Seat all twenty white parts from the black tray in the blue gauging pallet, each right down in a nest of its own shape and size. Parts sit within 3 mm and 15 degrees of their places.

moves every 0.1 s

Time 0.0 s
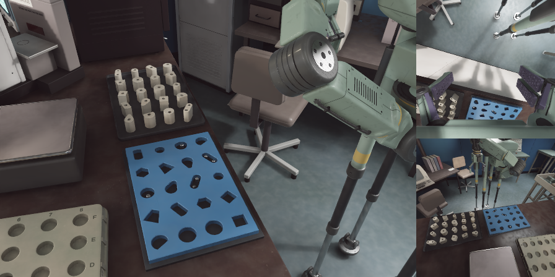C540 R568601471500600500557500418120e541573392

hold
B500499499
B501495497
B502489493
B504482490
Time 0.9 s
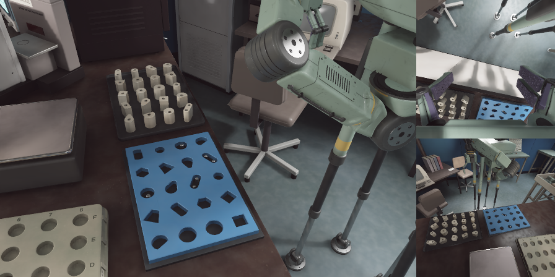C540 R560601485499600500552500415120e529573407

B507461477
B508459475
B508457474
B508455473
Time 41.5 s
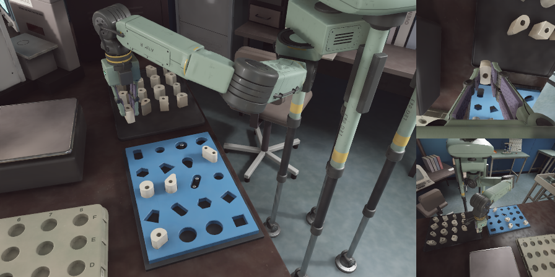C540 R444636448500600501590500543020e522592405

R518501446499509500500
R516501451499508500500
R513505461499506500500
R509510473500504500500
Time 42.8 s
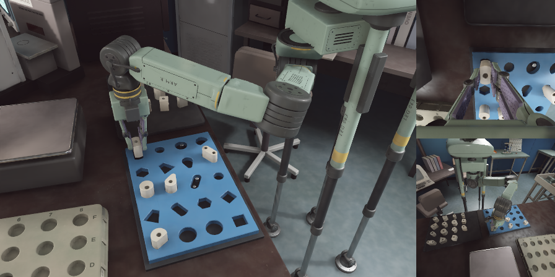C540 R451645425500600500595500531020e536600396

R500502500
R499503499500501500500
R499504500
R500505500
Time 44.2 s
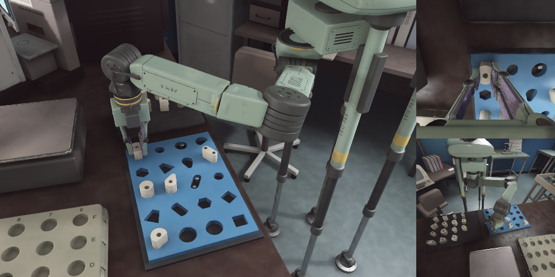C540 R451649425500600500595500530020e536602396

R500500500
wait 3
R500500500500500500510
R500500500500500500508
hold
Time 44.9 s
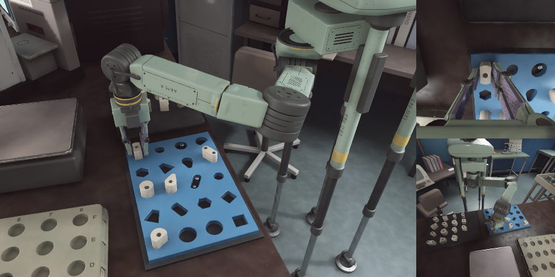C540 R451649425500600500595500530028e536602396

hold
R500496500
R500485500
R500477502500501500500
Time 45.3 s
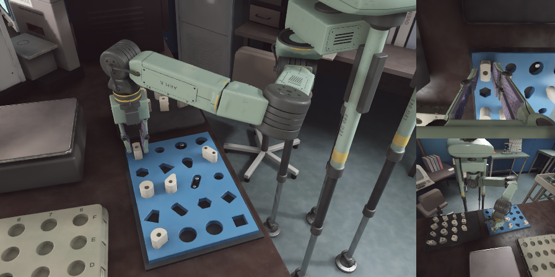C540 R451646425500600500595500530028e536601396

R500477508500503500500
R499483517500505499509
R499491530500508500500
R498497540499510500500
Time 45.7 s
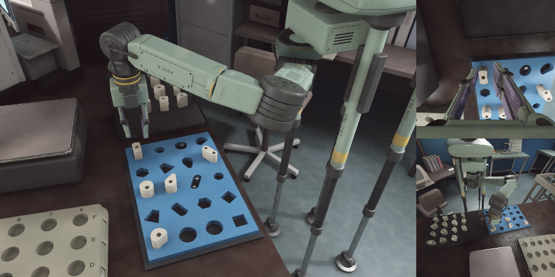C540 R451640434500600500598500521035e533597398

R498500547500512500500
R498500550500513500500
R498500551500513500500
R498500551500513500500
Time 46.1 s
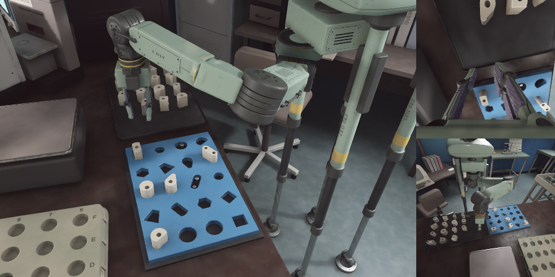C540 R450640454500600499600500503037e524596402

R498500551501513500500
R498500549501513500500
R498499548501512500500
R499501542500511500500
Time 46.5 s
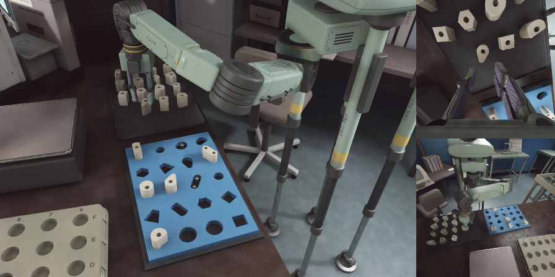C540 R450640474500600500599500486037e513595409

R499506532500508500500
R499510521500506500500
R500510510501503500500
R500507503
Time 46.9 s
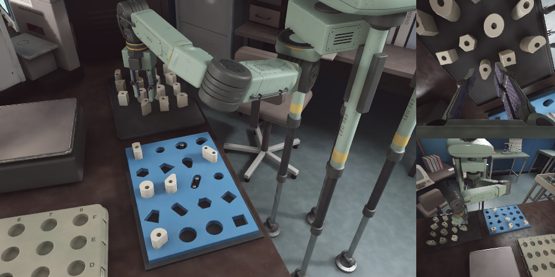C540 R450643482500600500598500478037e507596414

R500504500
hold
hold
hold
R500507500
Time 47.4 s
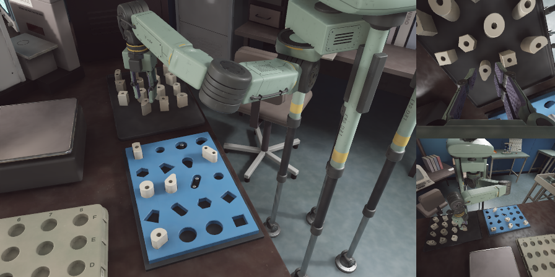C540 R450644482500600500598500479037e507596413

R500514500
R500517500
R500514500500500500483
R500509500
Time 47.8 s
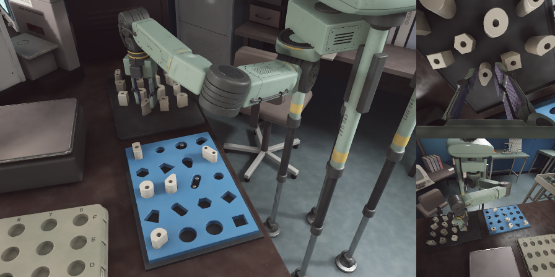C540 R449650482500600500598500479036e507599412

R500505500
hold
hold
R500489500
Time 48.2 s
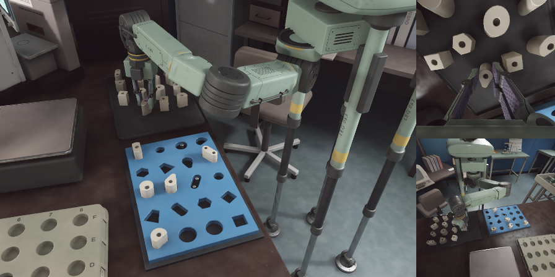C540 R449651482500600500598500479026e507599412

R500477499500500500493
R503466494500498500500
R507465488500496500500
R513476476500493500500
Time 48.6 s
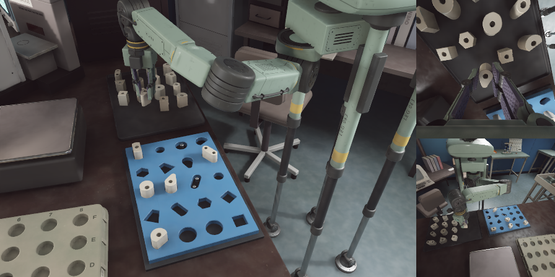C540 R451639479500600500598500481026e510594412

R519490466500491500500
R524499458500489499500
R526500454500487499500
R527500453500487499500
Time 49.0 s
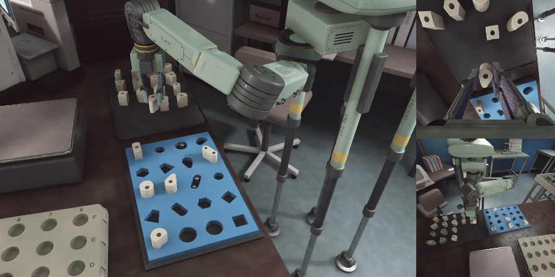C540 R460637463500600500600500497026e525594403

R527500453500487499500
R527500452499486499500
R528500451499486500500
R527500453500487500500
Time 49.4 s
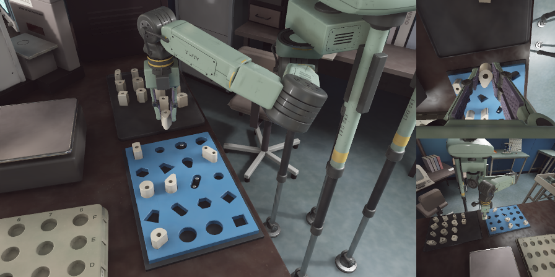C540 R471637443499600500599501516026e545596395

R527500453500487499500e546503493
R526500454500487499500e548490500
R524501457499488499500e545489502
R519505467499491500500e532497502
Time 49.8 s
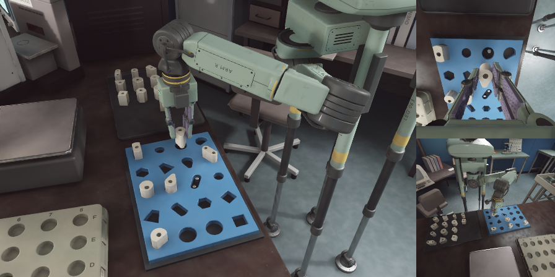C540 R481637424500600500594500534026e564595394

R513510477500494500500
R506515488
R502517496
R500515500499500500500
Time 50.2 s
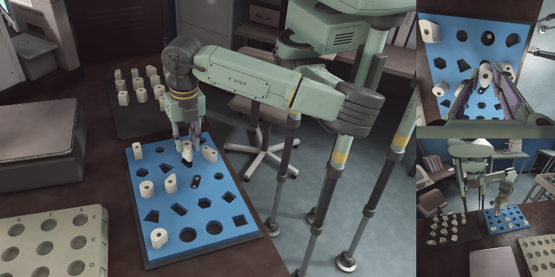C540 R485642418500600501592500539026e570598393

R500510501
R500504500
hold
hold
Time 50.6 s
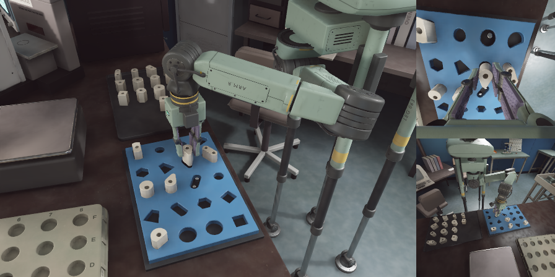C540 R485645418500600500592500539026e570599393

hold
R499501500
R499502500500499500500
R499504500
R500505500
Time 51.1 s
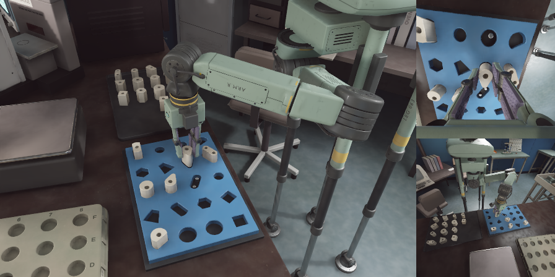C540 R484646418500600500592500540026e570600392

R500505500
R500505500
R500505500
R500505500
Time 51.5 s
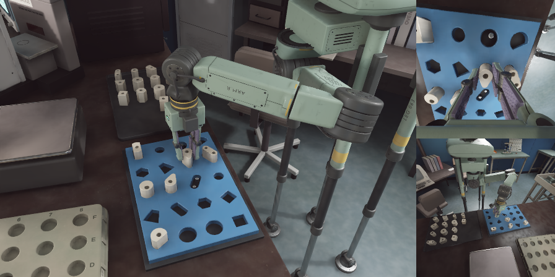C540 R484648418500600500592500539026e570601392

R500504500
R500505500
R500504500
hold
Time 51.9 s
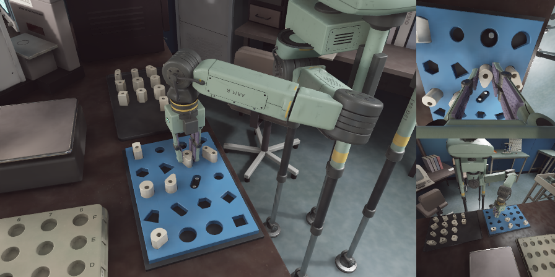C540 R484650418500600500592500539026e570602392

hold
R500501500500500500510
R500501500500500500509
hold
hold
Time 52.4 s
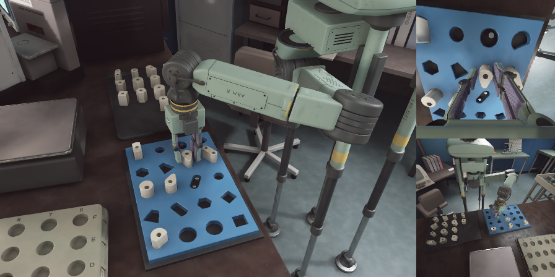C540 R484650418500600500592500539035e570602392

hold
hold
R500493500
R500481500
R499474503
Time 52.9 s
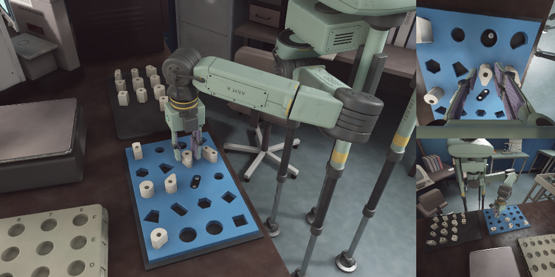C540 R484647418500600500592500539035e570600392

R497476509500501500500
R493485519500503500500
R489493532500505499500
R486499541500505499500
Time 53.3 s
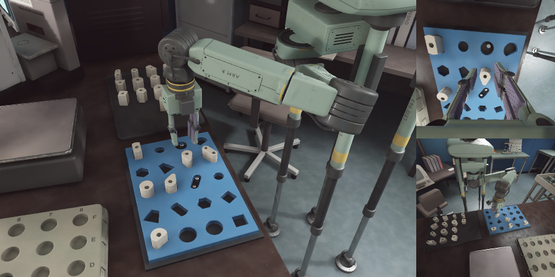C540 R482640426500600500593500536035e565596393

R484500548500506500500
R484500550500507500500
R484500551501507500500
R484500550501506500500
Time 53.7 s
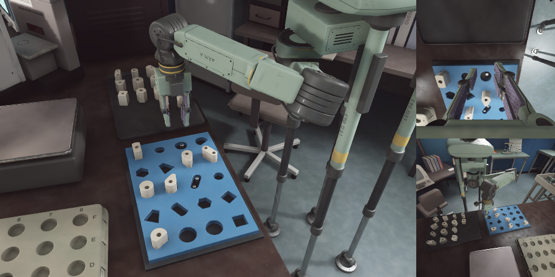C540 R476640446501600500596499528035e550591396

R483500550501506501500
R483500550500507501500
R484500550500507500500e451504514
R484500549501506500500e451508516
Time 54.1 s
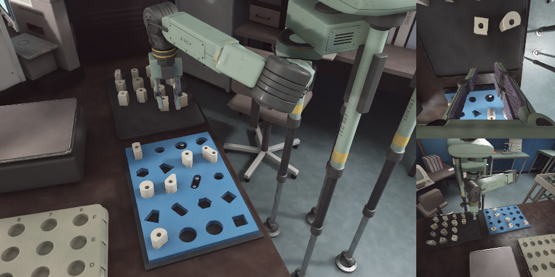C540 R469640466500600499598500518035e531589402

R484501547501506500500
R487503539500505500500
R491506530500504501500
R494509517501502501500
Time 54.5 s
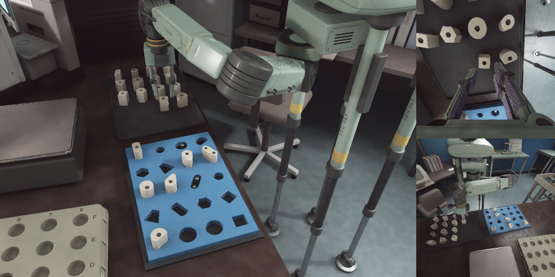C540 R464641483500600499599500511035e516589410

R498509507
R499507502
hold
hold
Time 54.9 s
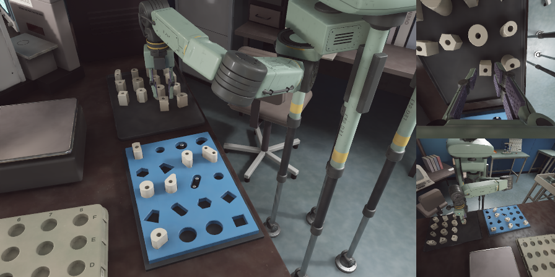C540 R463644485500600500599500511035e514590411

hold
R500507499500501500500
R500514499
R500517500500501500500
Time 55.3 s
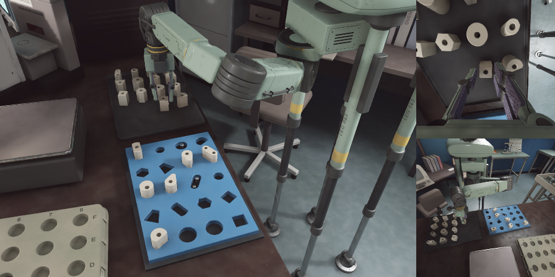C540 R463647485500600500600500510035e514591410

R500514500500501500484
R500509500
R501506500
hold
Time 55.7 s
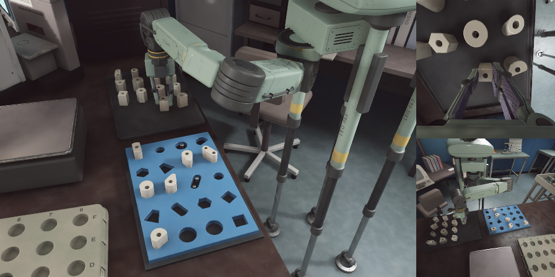C540 R463650485500600500600500509027e514593410

hold
hold
R500490500
R500477499500499500490
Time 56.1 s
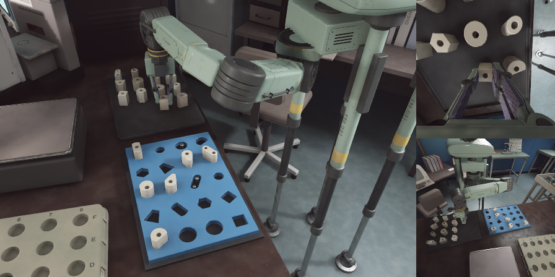C540 R463648485500600500600500509026e514593410

R503466494500498500500
R507465487500497500500
R512476476500495500500
R517490465500492499500
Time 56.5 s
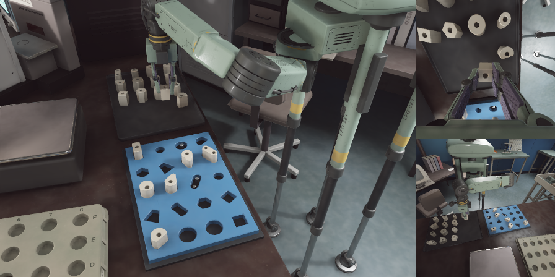C540 R467636478499600500599501515026e520588408

R522499455500490499500
R524500450500489499500
R525500450499489500500
R524500451499489499500
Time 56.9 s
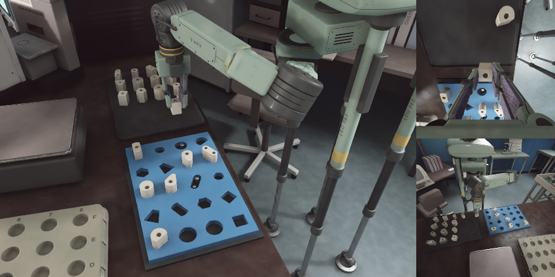C540 R476636458499600500595501530026e540591398

R524500450499489499500
R525500449500489499500
R525500448500489500500
R525500450499489500500e549508497
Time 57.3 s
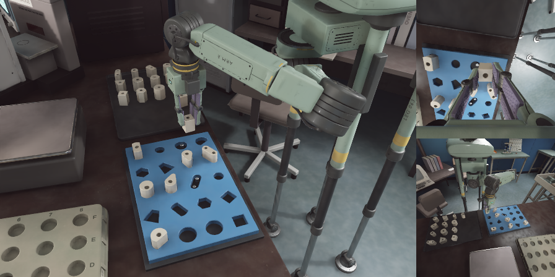C540 R486636437500600501590500544026e560596393

R525500449499489500500e552494505
R524500450499489499500e548491508
R524500449500488499500
R524501450500489500500
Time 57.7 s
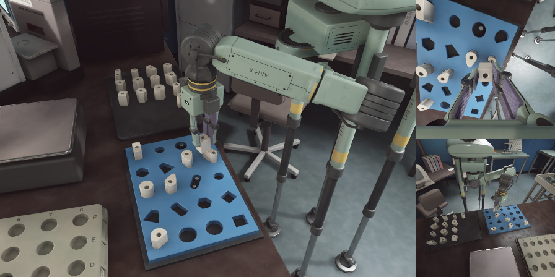C540 R496636416500600501581499559026e580596395

R525500450499489500500e535499510
R525500450499489500500e533489514
R523500453499489500500e526492512
R522501456499490500500
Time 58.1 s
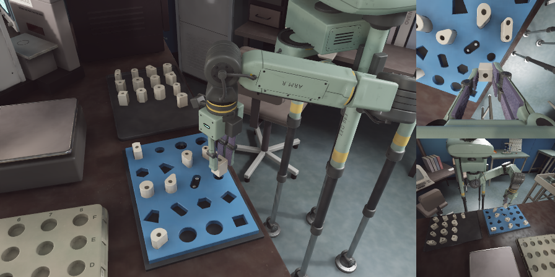C540 R506636396500600501571500570026e593595399

R518505464499492499500
R512510476500495499500
R505515487500497500500
R501518496
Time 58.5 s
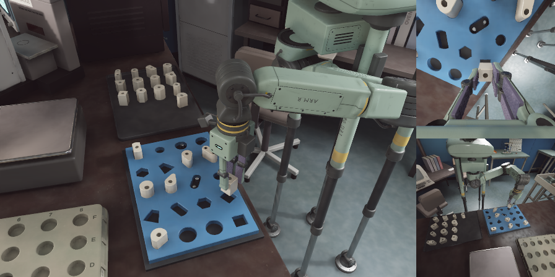C540 R510641387500600501566500575026e598598400

R500515500499500500500
R500510501
hold
R500501500
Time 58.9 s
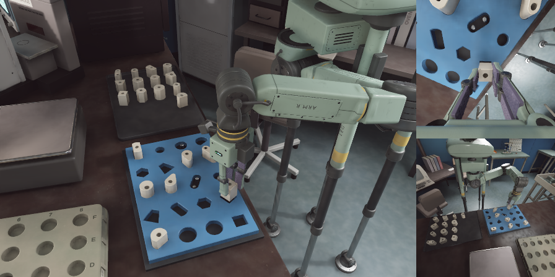C540 R510645387500600500566500575026e598600400

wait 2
R500501500
R500502500
R500504500
R500505501
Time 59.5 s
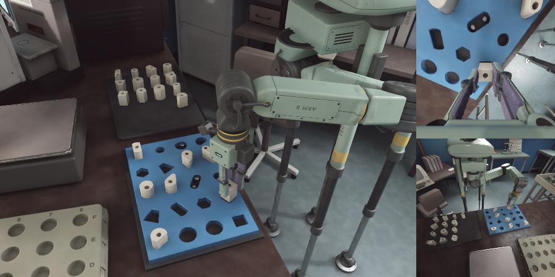C540 R510646387500600500566500575026e598601399

R500505501
R500505500
R500505500
R500505500
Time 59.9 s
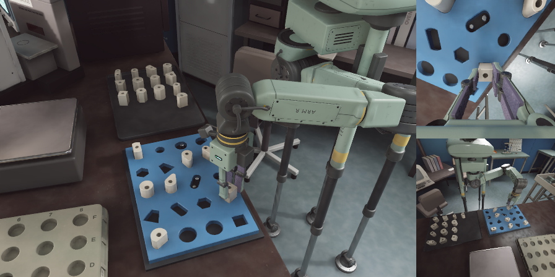C540 R510648387500600500566500575026e599602399

R499505500
R499505499
R500504500
hold
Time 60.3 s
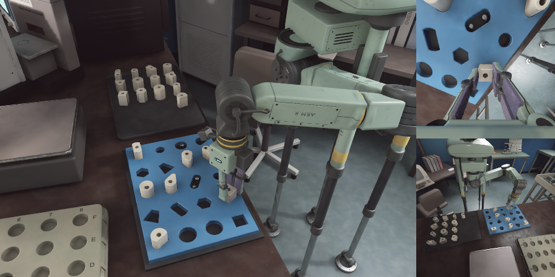C540 R510649387500600500566500575026e599603399

hold
R500502500500500500510
R500502500500500500508
hold
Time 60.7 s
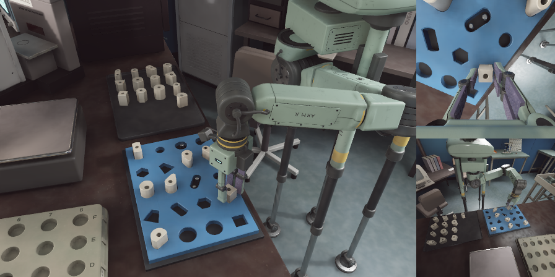C540 R510650387500600500566500575034e599603399

hold
R500493500
R500481500
R499474503
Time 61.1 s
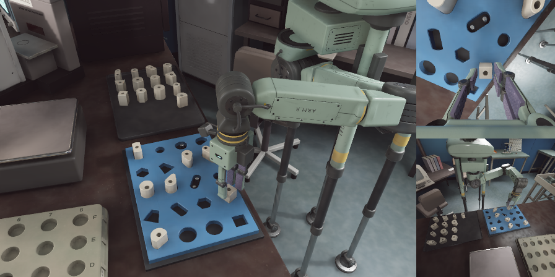C540 R510645387500600500566500575034e599601399

R497477509
R493485520500502500509
R489493533500503500500
R485498543500504500500
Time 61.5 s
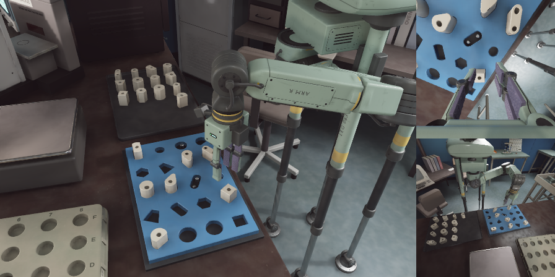C540 R507640397500600500568501573043e596597400

R483500550500504499500
R483500552501504499500
R483500554501505500500
R483500553501505501500
